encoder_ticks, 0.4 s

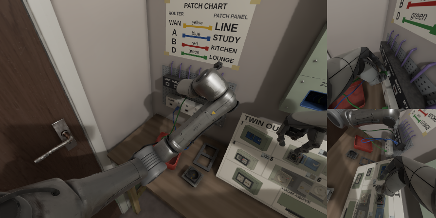R joints 61 83 -48 133 89 -62 12, 537 -248 1068, 0 -10 -99, 59 80 -8, 11, tips 15 31 134, 16 70 136, 7 47 80, -11 43 71. L joints 51 -1 -23 94 -30 -114 109, 725 96 1087, 66 -15 -74, -21 -98 1, 0, tips 17 -40 133, 22 -63 135, 7 -49 67, -11 -46 60. Torso joints 716. Base. Head 19 37. Camera 137 27 1429, 76 26 -60, 32 -95 0
2738,2989,1500,3564,3057,1342,2188,11,15,31,134,16,70,136,7,47,80,-11,43,71,2627,2036,1784,3120,1706,756,3293,0,17,-40,133,22,-63,135,7,-49,67,-11,-46,60,716,0,0,2048,2264,2466

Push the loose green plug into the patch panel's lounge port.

2738,2988,1500,3563,3057,1342,2187,11,15,31,134,16,70,136,7,47,79,-11,43,71,2628,2035,1784,3118,1707,760,3294,0,23,-72,118,24,-29,117,7,-49,67,-11,-46,60,716,0,0,2048,2263,2467
